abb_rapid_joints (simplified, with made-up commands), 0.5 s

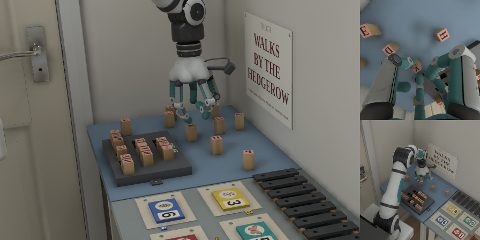R joints -16 42 91 -4 49 -154, 624 147 70, -2 -6 -100, -99 13 1, 28, tips 0 -28 146, 26 -9 108, 11 15 147, -11 15 147, -26 -8 108. Torso joints 670. Camera 107 -1126 559, 33 88 -34, 93 -37 -6
MoveAbsJ [-15.9,42.5,90.6,-4.3,48.7,-153.8], v10, fine, tool0;
g_MoveTo 27.6;
Set_thumb [0.0,-28.2,146.5];
Set_index [26.0,-8.8,107.8];
Set_middle [11.0,15.0,146.6];
Set_ring [-11.3,14.8,146.8];
Set_little [-25.7,-8.4,108.3];
Set_torso [669.7];

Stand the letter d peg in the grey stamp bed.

MoveAbsJ [-16.8,54.4,69.9,-5.9,58.2,-152.6], v200, fine, tool0;
g_MoveTo 27.5;
Set_thumb [0.0,-28.2,146.4];
Set_index [26.1,-8.9,108.0];
Set_middle [10.9,14.9,146.6];
Set_ring [-11.2,14.7,146.8];
Set_little [-26.2,-8.4,108.8];
